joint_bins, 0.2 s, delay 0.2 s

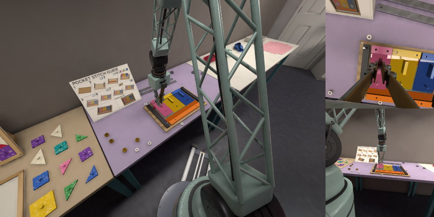R joints -6 35 119 0 27 -19, 683 68 74, -1 0 -100, 42 -91 0, 13. Torso joints 37. Base. Head -13 48. Camera 57 192 705, 66 -15 -74, -23 -97 0

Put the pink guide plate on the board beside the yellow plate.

128 129 128 128 127 128 0 128 128 128 128 128 128
